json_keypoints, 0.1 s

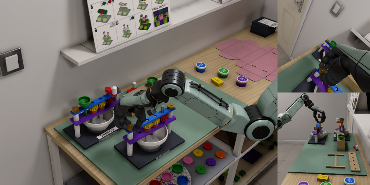R 611 276 165, 7 0 -100, 100 -4 7, 17, tips 14 37 147, 31 70 149, 8 75 150, -13 49 71. Base. Camera 115 1134 1000, 39 -72 -57, -87 -49 3
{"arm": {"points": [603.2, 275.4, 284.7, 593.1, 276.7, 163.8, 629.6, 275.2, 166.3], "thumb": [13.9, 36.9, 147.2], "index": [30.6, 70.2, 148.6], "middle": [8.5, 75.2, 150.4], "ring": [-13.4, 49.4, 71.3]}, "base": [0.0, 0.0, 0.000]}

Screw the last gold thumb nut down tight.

{"arm": {"points": [603.4, 277.0, 284.6, 601.7, 277.5, 164.2, 620.3, 269.7, 165.6], "thumb": [23.9, 63.9, 138.2], "index": [28.6, 61.2, 145.6], "middle": [6.5, 55.1, 141.4], "ring": [-13.3, 50.4, 68.3]}}
